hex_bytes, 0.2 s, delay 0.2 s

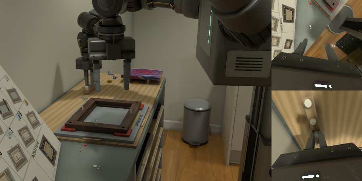R -213 425 1357, 0 100 0, 98 0 -20, 14. L -58 235 737, 0 100 0, 97 0 22, 62. Base. Camera 472, 0 32 95, 100 -1 0

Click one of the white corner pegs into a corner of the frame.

6E586D71280680D5B2FF1800800800800800800706800800800
